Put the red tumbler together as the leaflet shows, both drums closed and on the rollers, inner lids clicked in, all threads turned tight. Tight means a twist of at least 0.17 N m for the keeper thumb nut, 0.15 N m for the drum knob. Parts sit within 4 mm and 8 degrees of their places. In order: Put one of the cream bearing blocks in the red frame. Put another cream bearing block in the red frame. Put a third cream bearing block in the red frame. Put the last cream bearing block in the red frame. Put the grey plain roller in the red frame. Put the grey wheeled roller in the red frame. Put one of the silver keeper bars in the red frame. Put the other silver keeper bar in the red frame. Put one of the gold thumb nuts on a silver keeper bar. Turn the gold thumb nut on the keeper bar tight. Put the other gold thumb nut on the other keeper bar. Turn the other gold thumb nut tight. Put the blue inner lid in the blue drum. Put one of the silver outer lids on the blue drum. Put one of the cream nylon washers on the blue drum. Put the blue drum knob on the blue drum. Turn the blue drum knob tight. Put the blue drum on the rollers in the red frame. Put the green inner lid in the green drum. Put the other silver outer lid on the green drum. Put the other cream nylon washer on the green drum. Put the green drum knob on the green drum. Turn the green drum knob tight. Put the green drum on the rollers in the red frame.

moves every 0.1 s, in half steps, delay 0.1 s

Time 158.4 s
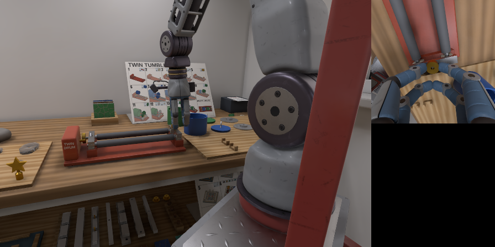C516 R499555428507600500498500600018t518483646i518516647m482505642r482493643e529423375

R496500484500616500500i500483493r500504498
R493500485500616500500t500511496
R490500487500616500500i500484494m500497499
R487500490500618500500t500511496i500485495r500503499
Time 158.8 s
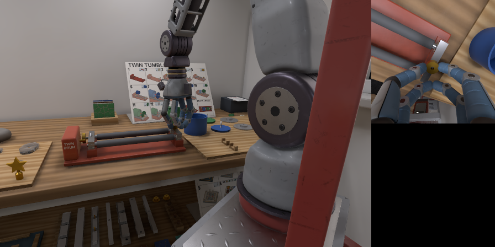C516 R497556425505600495575500566018t518482647i518516647m482505642r482493643e530423375

R484500493500618500500
R483500497500616500500m500497499
R483500500500616500500t500510496i500486494m500498499r500502499
R484500504500616500500t500509497i500487495m500499500r500501500
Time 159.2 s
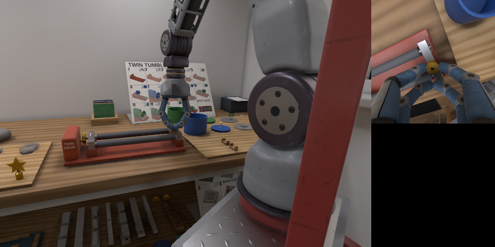C516 R494556424499600493599500484018t518482647i518517647m482505643r482492643e530423375

R487500507500600500500
R490500507500578500500r500501500
R496500504500548500500t500508497i500488496m500500499r500500499
R499500501500520500500i500489496m500501500
